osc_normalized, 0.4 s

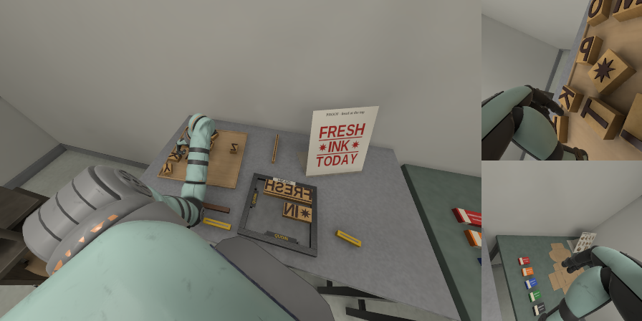R 398 -304 1460, 0 0 -100, 77 -64 0, 81, tips 13 -10 103, 18 89 104, 3 90 105. L 287 505 940, -33 -4 -94, 16 -99 -1, 36, tips 13 -6 104, 13 -73 105, 6 -36 62. Base. Head 35 50. Camera 72 44 1472, 50 37 -78, 58 -81 -2

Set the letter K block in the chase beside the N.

[0.000, 0.005, 0.001, 0.000, 0.000, 0.000, -1.00, 0.000, 0.000, 0.000, 0.000, 0.000, 0.000, 0.000, 0.000, 0.000, -0.053, 0.411, -0.026, -0.035, 0.027, 0.259, 0.10, 0.000, 0.000, 0.000, 0.000, 0.000, 0.000, 0.000, 0.000, 0.000, 0.000, 0.000, 0.000, 0.000, 0.000]
